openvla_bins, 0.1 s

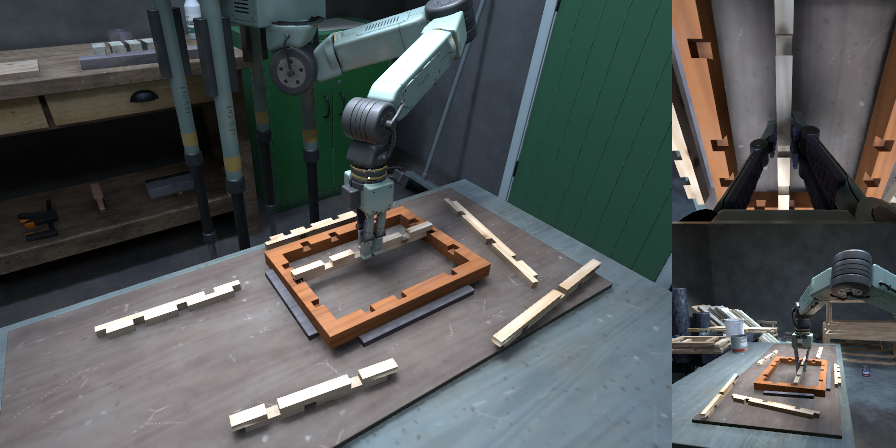R 61 42 807, 2 85 52, 50 44 -74, 15. Base. Camera 538, 0 -83 -55

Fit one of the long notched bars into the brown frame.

129 130 127 128 128 128 0 128 128 128
